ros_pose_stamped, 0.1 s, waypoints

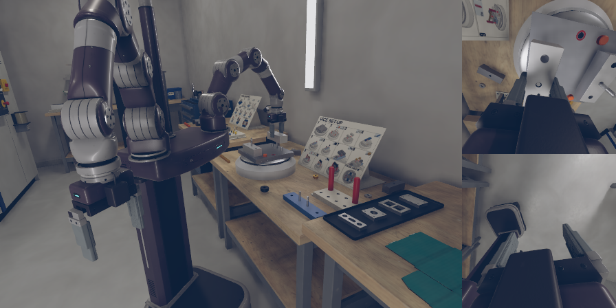R 269 -478 255, 0 0 -100, 0 -100 0, 94. L 178 619 188, 0 0 -100, -61 -79 0, 48. Base. Camera 685 -720 537, -50 81 -30, 86 50 -6
right_pose: {position: {x: 0.2691, y: -0.4779, z: 0.2552}, orientation: {x: 1.000, y: 0.000, z: -0.001, w: 0.000}}
right_gripper: {position: 0.0940}
left_pose: {position: {x: 0.1780, y: 0.6188, z: 0.1881}, orientation: {x: -0.947, y: 0.322, z: 0.003, w: 0.001}}
left_gripper: {position: 0.0479}
base: {forward: 0.0000, left: 0.0000, turn_left: 0.000}

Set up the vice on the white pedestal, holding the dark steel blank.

right_pose: {position: {x: 0.2690, y: -0.4780, z: 0.2552}, orientation: {x: 1.000, y: 0.000, z: 0.000, w: -0.001}}
left_pose: {position: {x: 0.1783, y: 0.6186, z: 0.1849}, orientation: {x: -0.944, y: 0.329, z: -0.004, w: 0.000}}
left_gripper: {position: 0.0379}
base: {forward: 0.0000, left: -0.0001, turn_left: -0.001}
